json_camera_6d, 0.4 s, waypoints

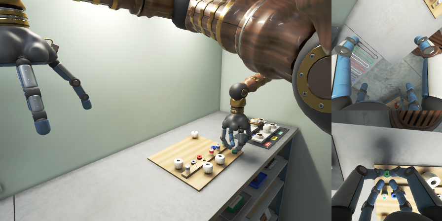R 352 182 880, 6 95 30, -100 6 1, 28, tips 0 -25 177, 23 0 177, 0 23 177, -23 0 177. L -296 7 397, 5 95 29, 76 -23 61, 195, tips 0 110 179, 110 0 179, 0 -110 179, -110 0 179. Base. Camera 501, -5 -95 -30
{"right": {"position": [0.352, 0.182, 0.880], "rotation": [0.005, 0.297, -0.955, -0.998, 0.058, 0.013], "gripper": 0.028, "thumb": [0.000, -0.025, 0.177], "index": [0.023, 0.000, 0.177], "middle": [0.000, 0.023, 0.177], "ring": [-0.023, 0.000, 0.177]}, "left": {"position": [-0.296, 0.007, 0.397], "rotation": [-0.648, -0.191, 0.737, 0.760, -0.231, 0.608], "gripper": 0.195, "thumb": [0.000, 0.110, 0.179], "index": [0.110, 0.000, 0.179], "middle": [0.000, -0.110, 0.179], "ring": [-0.110, 0.000, 0.179]}, "base": [0.000, 0.000, 0.000]}

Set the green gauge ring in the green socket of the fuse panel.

{"right": {"position": [0.353, 0.197, 0.885], "rotation": [0.125, 0.285, -0.950, -0.990, 0.092, -0.102], "gripper": 0.033, "thumb": [0.000, -0.027, 0.179], "index": [0.026, 0.000, 0.179], "middle": [0.000, 0.026, 0.179], "ring": [-0.026, 0.000, 0.179]}, "left": {"position": [-0.296, 0.008, 0.397], "rotation": [-0.648, -0.191, 0.737, 0.759, -0.232, 0.608], "gripper": 0.195, "thumb": [0.000, 0.110, 0.179], "index": [0.110, 0.000, 0.179], "middle": [0.000, -0.110, 0.179], "ring": [-0.110, 0.000, 0.179]}, "base": [0.000, 0.000, 0.000]}
